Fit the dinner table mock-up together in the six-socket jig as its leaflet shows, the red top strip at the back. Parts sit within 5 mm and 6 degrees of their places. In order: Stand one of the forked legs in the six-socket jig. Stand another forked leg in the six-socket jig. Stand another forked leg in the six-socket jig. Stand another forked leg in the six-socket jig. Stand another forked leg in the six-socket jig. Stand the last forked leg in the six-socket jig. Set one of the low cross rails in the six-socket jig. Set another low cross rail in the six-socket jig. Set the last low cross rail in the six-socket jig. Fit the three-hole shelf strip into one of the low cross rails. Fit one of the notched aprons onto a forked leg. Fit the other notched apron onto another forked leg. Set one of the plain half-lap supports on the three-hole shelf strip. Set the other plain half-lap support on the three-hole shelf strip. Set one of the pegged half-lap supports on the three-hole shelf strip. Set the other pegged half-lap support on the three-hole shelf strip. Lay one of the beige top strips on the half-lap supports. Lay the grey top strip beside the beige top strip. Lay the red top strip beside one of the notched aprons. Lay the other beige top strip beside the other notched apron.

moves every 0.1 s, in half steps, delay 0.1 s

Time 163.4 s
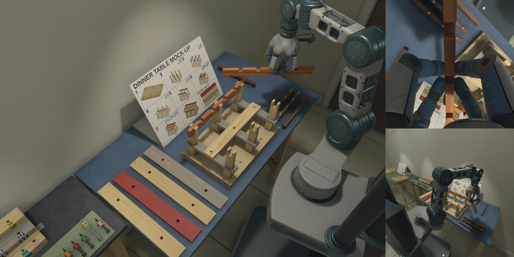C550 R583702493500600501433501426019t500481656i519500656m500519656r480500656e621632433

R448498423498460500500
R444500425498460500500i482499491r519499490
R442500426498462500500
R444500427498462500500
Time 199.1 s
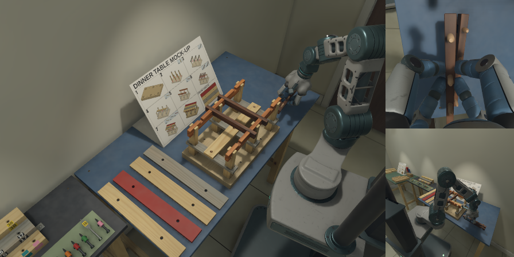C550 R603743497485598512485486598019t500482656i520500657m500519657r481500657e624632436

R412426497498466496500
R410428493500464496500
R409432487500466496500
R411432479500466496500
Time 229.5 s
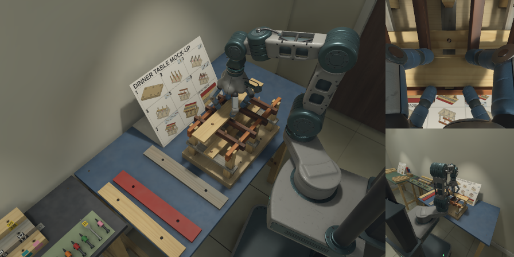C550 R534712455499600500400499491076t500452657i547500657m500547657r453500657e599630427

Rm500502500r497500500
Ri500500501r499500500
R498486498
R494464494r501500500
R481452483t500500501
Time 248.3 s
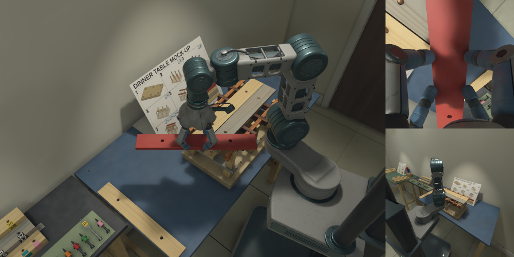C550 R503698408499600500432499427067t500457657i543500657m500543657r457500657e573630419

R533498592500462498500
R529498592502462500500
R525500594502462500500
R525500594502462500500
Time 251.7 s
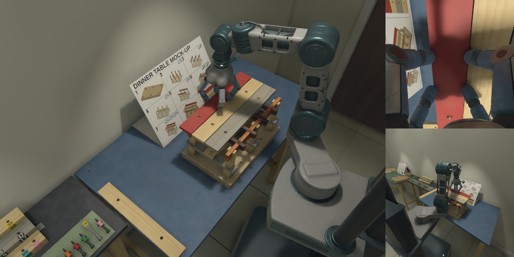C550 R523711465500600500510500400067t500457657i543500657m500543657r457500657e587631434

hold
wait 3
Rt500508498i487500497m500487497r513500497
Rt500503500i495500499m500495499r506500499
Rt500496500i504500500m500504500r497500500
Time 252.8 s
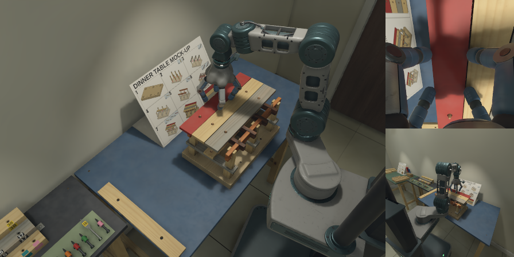C550 R523711465499600500510500400079t500451657i548500657m500548657r451500657e587631434

hold
R498488496500502500500
R492466492500504500500t500501500
R481454477500512500500
R467460456500522498500m500499500
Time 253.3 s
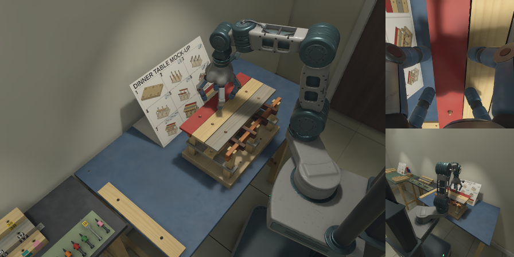C550 R522706463499600500507500400081t500450658i550500658m500550658r450500658e587631433

R452474435500528498500
R442484422500534500500
R441492416500538500500
R439494416498538500500
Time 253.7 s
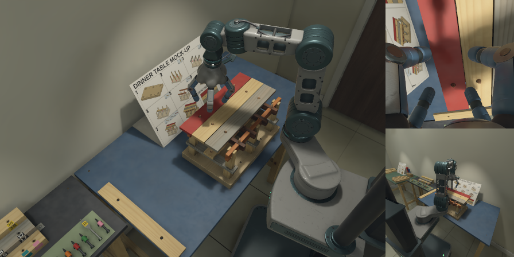C550 R512701450500600501485501401080t500450658i549500658m500550658r450500658e581631429

R439498416498538500500
R439500418500538500500
R439502416500538500500
R439504416500538502500
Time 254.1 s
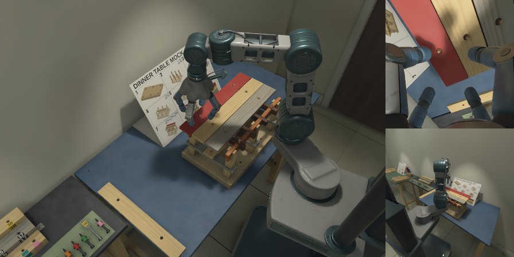C550 R499701432500600501458501409080t500450658i549500658m500550658r450500658e569631424

R439508418500538502500
R439514418498538502500
R439528418498536500500
R442546422500536500500
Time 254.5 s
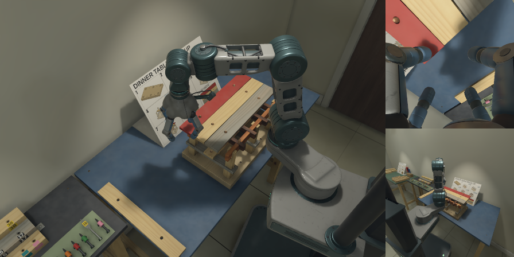C550 R488702417500600501437500422080t500450658i549500658m500550658r450500658e560633419

R446562427500534502500
R448570429500532502500
R450574431500532502500e438528468
R450574433500532502500
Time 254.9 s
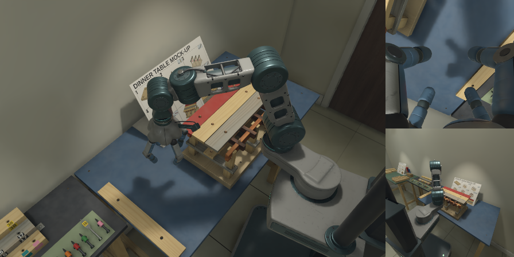C550 R475716399501600501418501443080t500450658i549500658m500550658r450500658e543638410

R452574433498532502500
R450574433498530502500
R450574433500530502500
R450574433500532502500
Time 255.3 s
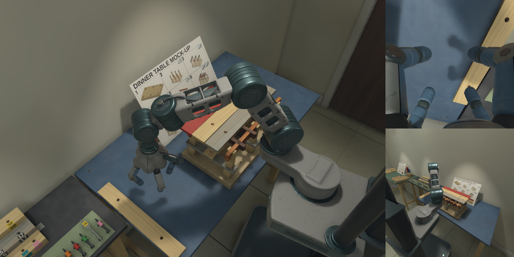C550 R466730386501600500408501461080t500450658i549500658m500550658r450500658e532643403

R450576433500532502500
R450576435500530502500
R459570445500526502500
R470560462500518502500
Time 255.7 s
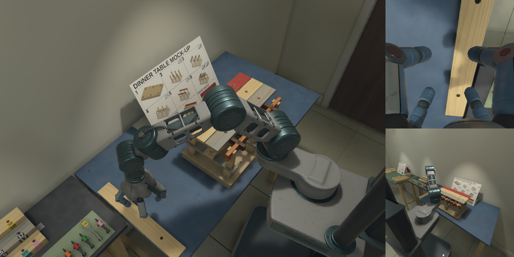C550 R454748370501600501401501485080t500450658i549500658m500550658r450500658e516656390

R485542481500510502500
R492520494
hold
hold
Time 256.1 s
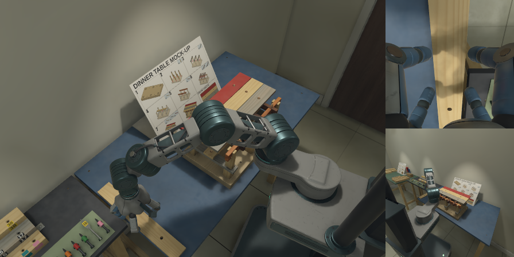C550 R451755366501600501400501492080t500450658i549500658m500550658r450500658e513660387

hold
Rt500502499i498500499m500498499r502500499
Rm500498500
R502502500t500501500i499500500
R502512502498500502500
R502522502
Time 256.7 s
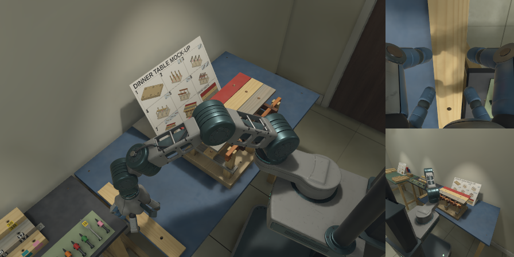C550 R451755366500600500400500491077t500452657i548500657m500548658r452500657e513660387

R502524504
R500522500
hold
R500504500
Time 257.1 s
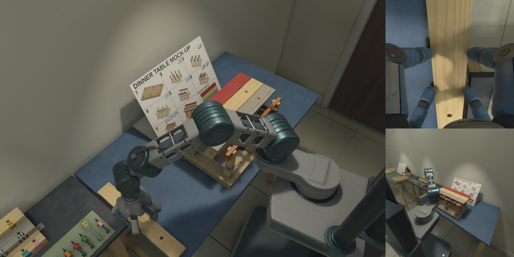C550 R452760367499600500400499491077t500452658i548500658m500548658r452500657e512661387

hold
Rr500500501
hold
Rt500511500i489500500r510500501
Rt500505499i493500499m500493499r506500499
Rt500505498i492500498m500490498r508500498
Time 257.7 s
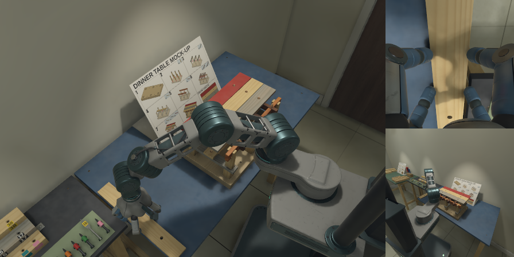C550 R452760367499600500400499491072t500456658i545500658m500547658r455500658e512661387

Rt500506498i489500497m500487497r510500497
Rt500507499i490500498m500489498r510500498
Ri489500498m500488498r511500498
R500500500t500508498i488500497m500487497r512500497
R500494500t500509498i487500497m500485497r513500497
R504478502500498500500t500510498i485500496m500484496r514500496
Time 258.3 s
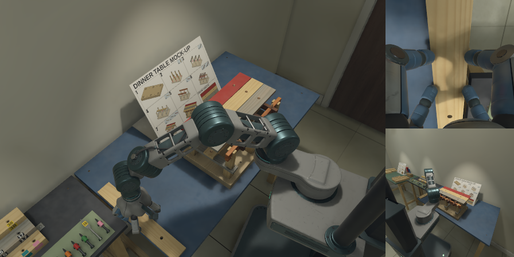C550 R452759367499600500400499491067t500457657i543500657m500543657r457500657e512661387

R510452503500496500500i484500496m500483496r516500496
R526432508500490500500
R547420515500482500500
R563414524500478500500
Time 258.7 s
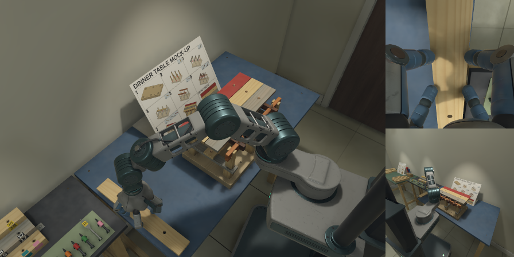C550 R457747368499600500401499484067t500457657i543500657m500543658r457500657e520652391

R568414532500476500500
R568418538500474498500
R566420544500474498500
R563420548500474498500
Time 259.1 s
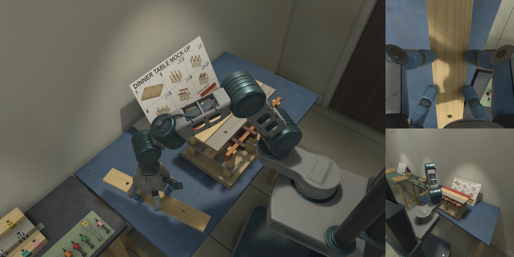C550 R471730376498600499406498466067t500457657i543500657m500543658r457500657e536640399

R559418552500474498500
R555418555502474498500
R553418557502474498500
R553422559500472498500
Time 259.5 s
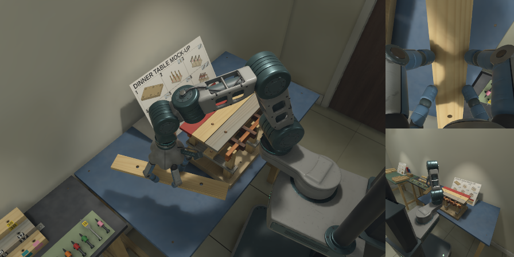C550 R483713387498600500414498449067t500457657i543500657m500543658r457500657e551634408

R552424563500472498500
R554436571500470498500
R560454578502466498500
R565474586502464498500
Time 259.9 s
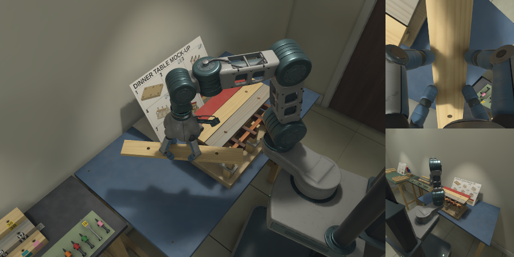C550 R494700402499600499428499431067t500457657i543500657m500543658r457500657e566631416

R569488588500464498500
R571494586500464498500
R573498584502462498500e572498534
R577498579502462498500
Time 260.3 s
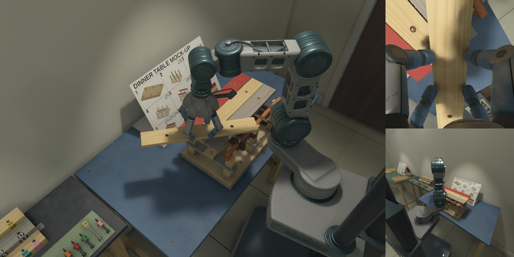C550 R507698417499600499446499416067t500457657i543500657m500543658r457500657e577630422

R584498573500464498500
R590500563500464500500
R595500554500462500500
R602498542502462498500
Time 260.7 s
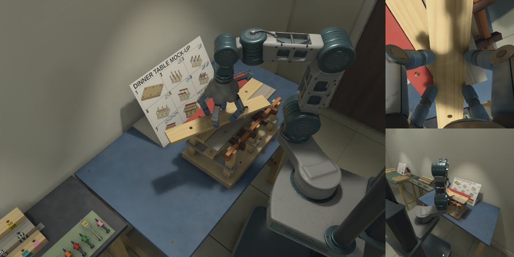C550 R528698433499600499475499403067t500457657i543500657m500543658r457500657e600630427

R605498528502464498500
R605502516500466498500
R602508506500466498500
R582520499500472498500
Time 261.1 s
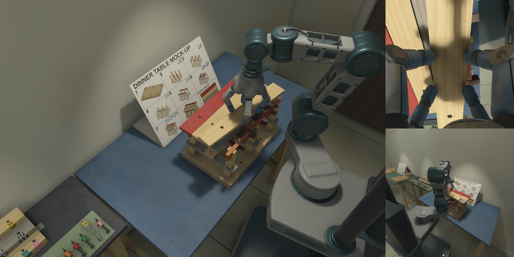C550 R547699438499600500498500400067t500457657i543500657m500543658r457500657e616633425

R552530495500482498500
R526528496500492498500
R510514499
hold
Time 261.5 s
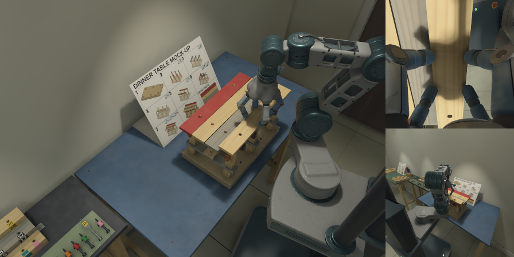C550 R557704437500600500509500400067t500457657i543500657m500543658r457500657e628636424

hold
R498500500
hold
R498504500
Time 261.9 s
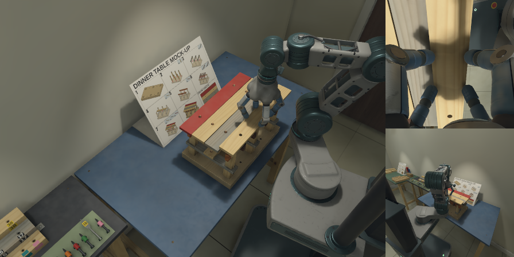C550 R557704437500600500509500400067t500457657i543500657m500543658r457500657e628636424

R498508500
R498510500
R500510502
R500510502
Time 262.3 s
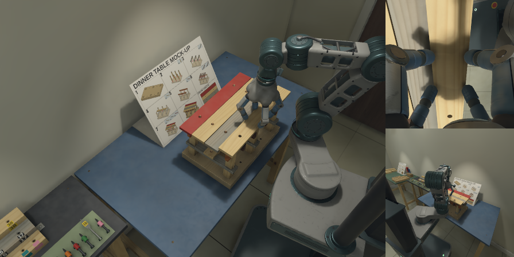C550 R557706437500600500509500400067t500457657i543500657m500543658r457500657e627636424

R500512500498500500500
R500512500
R500510500
R500510500
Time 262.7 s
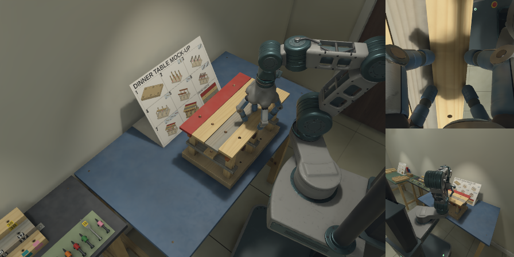C550 R557709437500600499509499400067t500457657i543500657m500543658r457500657e627635423

R500510500
R500510500
R500510500
R500506500
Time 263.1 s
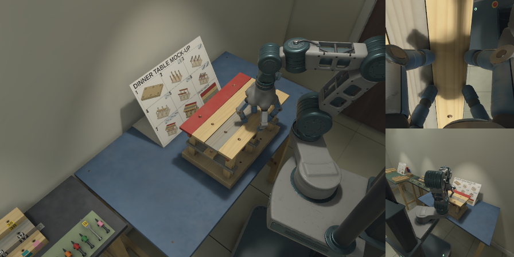C550 R557711437500600499509499400067t500457657i543500657m500543658r457500657e626635423

R500500500
hold
hold
hold
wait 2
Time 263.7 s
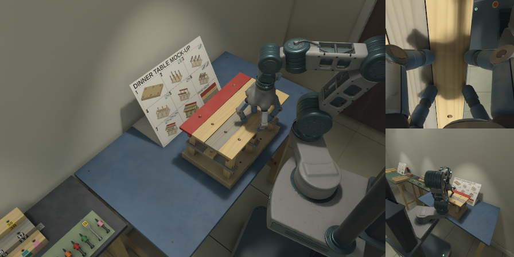C550 R557711437500600499509499400067t500457657i543500657m500543658r457500657e627635423

Ri485500496r515500496
Rt500503499i493500498m500492498r507500498
Rt500491500i508500500m500507500r492500500
Rt500484500i517500500m500516500r484500500
Rt500483500i519500500m500519499r481500500
Rt500486500i513500500m500513500r487500500
Rt500495500i505500500
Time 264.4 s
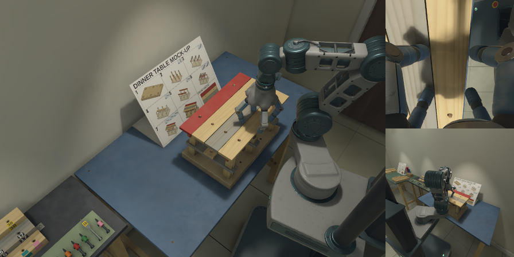C550 R557711437500600499509499400092t500444657i555500658m500554658r445500658e627635423

Rt500499500r499500500
R500492498t500502500
R504466496
R510438493
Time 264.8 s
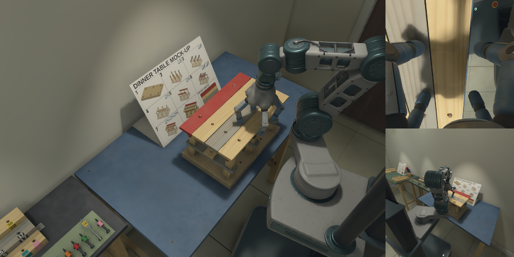C550 R557710437500600499509499400102t500439657i560500657m500560658r440500657e627636423

R521422483
R527416476e524494497
R525432479e516480497
R519460487e504472494
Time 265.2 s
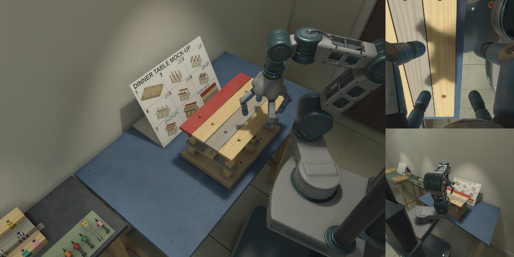C550 R560695434500600499509500400102t500440657i560500657m500560658r440500657e632637423

R510480493
R506482492498500500500e489474485
R508484492e473480480
R506494496e473490486
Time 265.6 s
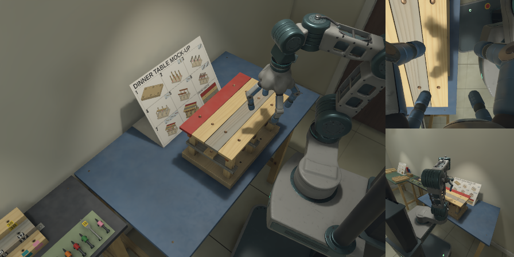C550 R564687431500600500509500400102t500440657i560500657m500560658r440500657e632631422

hold
hold
hold
hold
